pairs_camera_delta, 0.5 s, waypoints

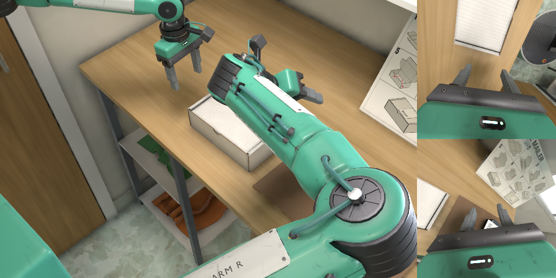R 196 -71 940, 74 15 65, 66 -33 -67, 49. L -55 -156 1157, 15 69 70, -68 59 -44, 70. Base. Camera 909, -9 -65 -76

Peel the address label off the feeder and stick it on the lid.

R: position x=+51 y=+95 z=-15 rotation rx=+0.1 ry=+32.1 rz=+29.1 | L: position x=-37 y=-48 z=+27 rotation rx=-2.8 ry=-1.1 rz=-3.9 | base forward=+0 left=+0 turn_left=+0.0
